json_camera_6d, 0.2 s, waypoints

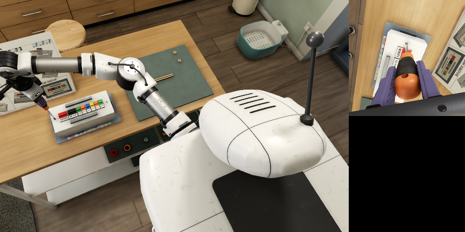R -509 -58 964, -6 42 91, -82 -54 19, 31. Base. Camera 1118, 8 -44 -89
{"arm": {"position": [-0.509, -0.058, 0.964], "rotation": [-0.568, 0.731, -0.379, -0.821, -0.537, 0.193], "gripper": 0.031}, "base": [0.000, 0.000, 0.000]}

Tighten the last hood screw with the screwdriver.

{"arm": {"position": [-0.511, -0.058, 0.967], "rotation": [-0.913, 0.345, -0.218, -0.404, -0.834, 0.374], "gripper": 0.021}, "base": [0.000, 0.000, 0.000]}
